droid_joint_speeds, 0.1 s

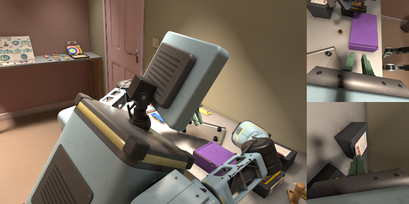R joints 133 7 -122 57 -127 65 -10, 799 -171 98, 75 -42 -52, 58 3 81, 0. L joints 131 37 -94 71 -48 72 -65, 623 143 153, -3 -67 -74, -100 7 -2, 23. Torso joints 319. Base. Camera -198 -473 700, 58 71 -40, 78 -62 5

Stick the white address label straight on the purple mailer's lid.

[0.00, 0.00, 0.00, 0.00, 0.00, 0.00, 0.00, 1.00, 0.00, 0.00, 0.00, 0.00, 0.00, 0.00, 0.00, 0.79, 0.000, 0.000, 0.000, 0.00]
